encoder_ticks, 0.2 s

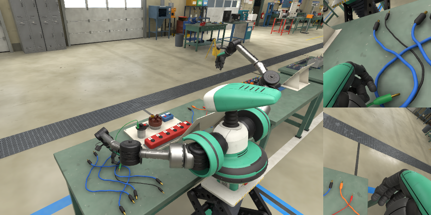R joints -4 127 34 68 106 -81 21, 519 -495 462, 1 0 -100, 92 -39 1, 27, tips 15 26 124, 21 68 126, 4 68 125, -12 69 122, -28 71 109. L joints 97 51 -106 57 -56 102 49, 486 377 21, -6 5 -100, 72 69 -1, 15, tips 18 -26 107, 17 -68 108, 6 -43 74, -10 -40 66, -22 -39 59. Torso joints 205. Base. Camera -349 776 917, 67 -56 -48, -63 -78 4
2004,3489,2439,2817,3254,1122,2287,27,15,26,124,21,68,126,4,68,125,-12,69,122,-28,71,109,3150,2623,845,2694,1408,3210,2611,15,18,-26,107,17,-68,108,6,-43,74,-10,-40,66,-22,-39,59,205,0,0,2048

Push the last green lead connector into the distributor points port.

2004,3489,2439,2817,3254,1122,2287,28,15,26,124,21,68,126,4,68,125,-12,70,122,-27,71,109,3142,2620,845,2688,1406,3204,2604,15,18,-25,107,17,-68,108,6,-43,74,-10,-40,66,-21,-39,60,205,0,0,2048
